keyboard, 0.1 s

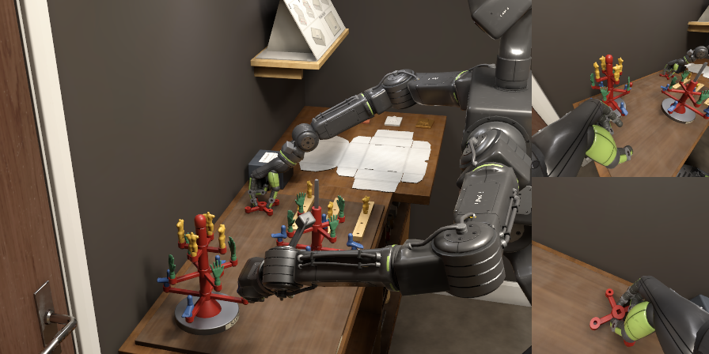R -35 898 1786, -10 94 -32, -96 0 30, 10, tips 15 29 124, 15 64 125, 7 44 69, -10 40 61, -21 40 55. L 2 761 1154, 35 79 50, 82 0 -57, 23, tips 15 -20 125, 15 -73 125, 7 -43 74, -10 -41 66, -22 -39 60. Base. Camera 926, -1 42 91, 100 3 0

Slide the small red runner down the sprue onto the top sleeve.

R> x10 middle 0 0 -1 ring 0 1 -1 little -1 0 -2
